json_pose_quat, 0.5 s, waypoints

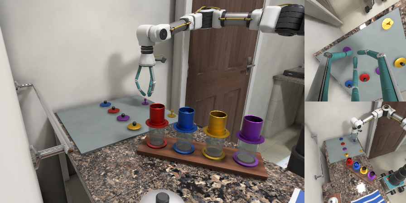R 501 -601 989, -1 1 -100, 87 50 0, 15, tips 0 -14 199, 12 7 199, -12 7 199. Base. Camera 1043 194 1310, -55 -76 -35, -81 58 1
{"arm": {"position": [0.501, -0.601, 0.989], "rotation": [0.004, -0.500, -0.866, -0.001], "gripper": 0.015, "thumb": [0.000, -0.014, 0.199], "index": [0.012, 0.007, 0.199], "middle": [-0.012, 0.007, 0.199]}, "base": [0.000, 0.000, 0.000]}

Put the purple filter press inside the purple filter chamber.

{"arm": {"position": [0.489, -0.640, 0.978], "rotation": [0.001, -0.500, -0.866, 0.001], "thumb": [0.000, -0.013, 0.199]}}
